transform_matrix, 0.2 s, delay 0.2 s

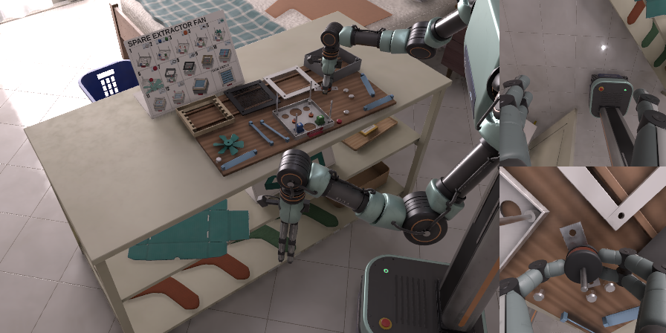R 483 -504 54, 0 0 -100, -4 -100 0, 33, tips 0 -26 129, 12 24 131, -12 24 131. L 512 317 193, 0 0 -100, 0 -100 0, 126, tips 0 75 145, 12 -74 147, -12 -74 147. Base. Camera 442 1077 1214, 15 -68 -71, -98 -20 -2
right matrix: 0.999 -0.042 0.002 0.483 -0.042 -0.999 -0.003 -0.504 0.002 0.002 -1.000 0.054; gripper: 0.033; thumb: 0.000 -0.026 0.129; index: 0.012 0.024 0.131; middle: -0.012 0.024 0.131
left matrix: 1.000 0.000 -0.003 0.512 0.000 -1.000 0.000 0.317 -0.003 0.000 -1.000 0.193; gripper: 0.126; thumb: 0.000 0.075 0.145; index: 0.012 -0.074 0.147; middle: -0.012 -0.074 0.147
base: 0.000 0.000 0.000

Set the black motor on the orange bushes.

right matrix: 0.999 -0.042 0.000 0.483 -0.042 -0.999 -0.001 -0.504 0.000 0.001 -1.000 0.133; gripper: 0.019; thumb: 0.000 -0.016 0.125; index: 0.012 0.016 0.127; middle: -0.012 0.015 0.128
left matrix: 1.000 0.000 -0.002 0.512 0.000 -1.000 -0.001 0.317 -0.002 0.001 -1.000 0.193
